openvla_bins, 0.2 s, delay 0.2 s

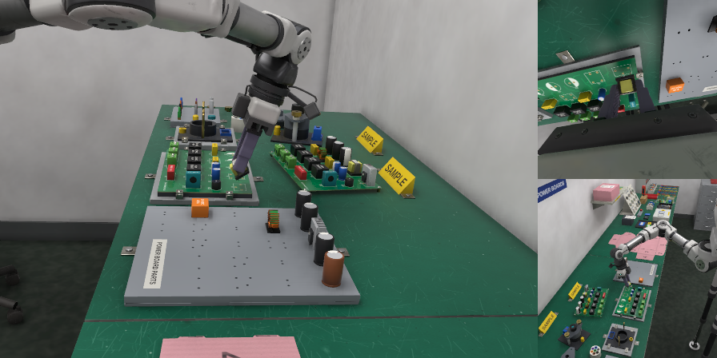R -52 -32 917, -37 88 28, 12 35 -93, 29. Base. Camera 342, 7 -94 -34

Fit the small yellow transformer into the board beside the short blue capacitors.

129 125 145 124 115 163 0 128 128 128
